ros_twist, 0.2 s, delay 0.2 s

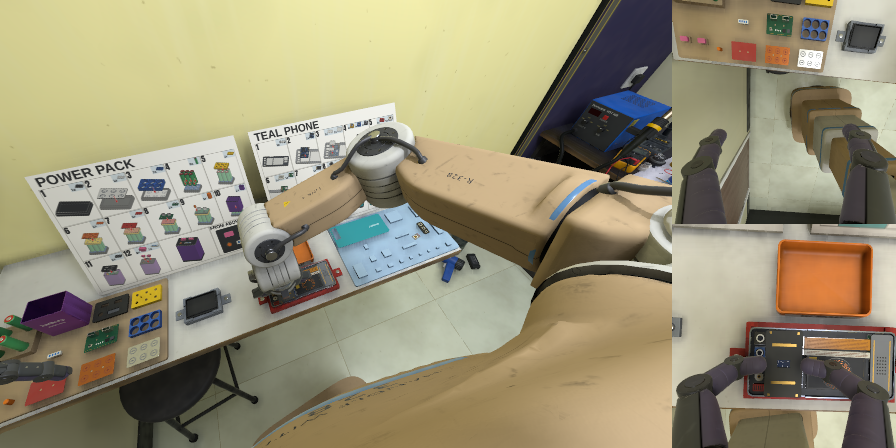R 408 -80 22, 34 -5 -94, -14 -99 0, 33, tips 0 -26 130, 0 24 131. L 329 309 235, 0 0 -100, 0 -100 0, 126, tips 0 75 146, 0 -74 147. Base. Head -30 50. Camera 85 -37 619, 55 -33 -76, -51 -86 0

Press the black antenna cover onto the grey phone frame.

right_twist: {linear: {x: 0.000, y: 0.000, z: 0.000}, angular: {x: 0.00, y: 0.00, z: 0.00}}
right_gripper: {position: 0.031}
right_thumb: {thumb_x: 0.000, thumb_y: -0.006, thumb_z: 0.004}
right_index: {index_x: 0.000, index_y: 0.012, index_z: 0.005}
left_twist: {linear: {x: 0.000, y: 0.000, z: 0.000}, angular: {x: 0.00, y: 0.00, z: 0.00}}
left_gripper: {position: 0.126}
left_thumb: {thumb_x: 0.000, thumb_y: 0.000, thumb_z: 0.000}
left_index: {index_x: 0.000, index_y: 0.000, index_z: 0.000}
cmd_vel: {linear: {x: 0.000, y: 0.000}, angular: {z: 0.00}}
head: {pan: 0.00, tilt: 0.00}
